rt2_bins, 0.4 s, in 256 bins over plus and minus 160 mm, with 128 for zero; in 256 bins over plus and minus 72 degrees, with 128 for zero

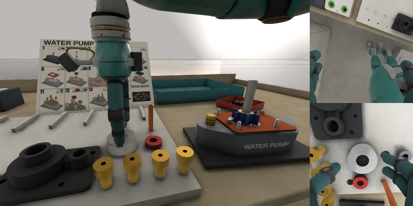R 424 -96 68, -1 0 -100, 96 -28 -1, 69, tips 0 -44 146, 12 42 147, -12 43 147. L 344 275 398, 0 0 -100, 0 -100 0, 126, tips 0 75 145, 12 -74 147, -12 -74 147. Base. Head -29 18. Camera 190 -45 189, 83 -45 -31, -48 -88 0

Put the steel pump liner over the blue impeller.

0 128 128 121 128 128 128 114 128 128 128 128 128 128 128 128 128 128 128 128 128 128 128 0 128 128 128 128 128 128 128 128 128 128 128 128 128 128
